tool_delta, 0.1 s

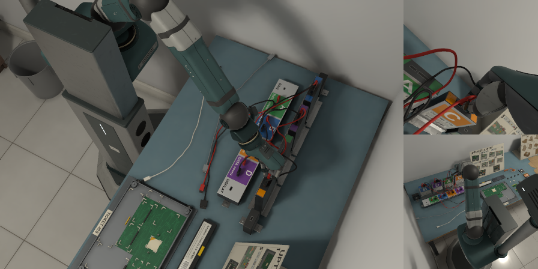R 104 1253 491, -2 98 -17, 81 -9 -58, 0, tips 12 38 124, 16 56 126, 7 44 64. Base. Camera 1431, -7 89 45, 100 7 0

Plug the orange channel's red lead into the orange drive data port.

R500500501500500500500t503509497i501492498m500500500 B500500500
